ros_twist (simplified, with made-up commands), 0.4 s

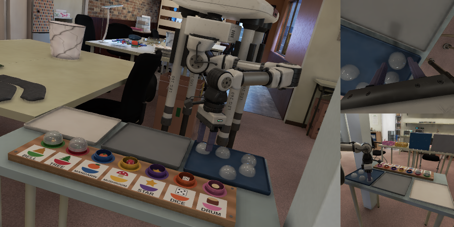R 548 188 34, 0 0 -100, -67 -75 1, 56. Base. Camera 1405 417 411, -87 -38 -32, -45 88 17

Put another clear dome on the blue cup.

twist: {linear: {x: 0.000, y: 0.000, z: -0.031}, angular: {x: 0.00, y: 0.00, z: 0.00}}
gripper: {position: 0.056}
cmd_vel: {linear: {x: 0.000, y: 0.000}, angular: {z: 0.000}}
